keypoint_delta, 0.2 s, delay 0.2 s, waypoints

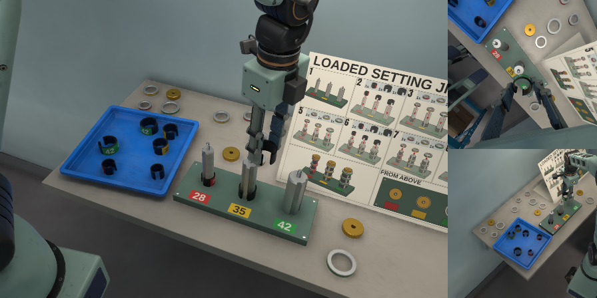R 89 466 489, 0 100 0, 71 0 71, 45. Base. Camera 653, 2 70 72, 100 -2 0

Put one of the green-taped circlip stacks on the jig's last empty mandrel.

R565504482522500495480500504 B500500500
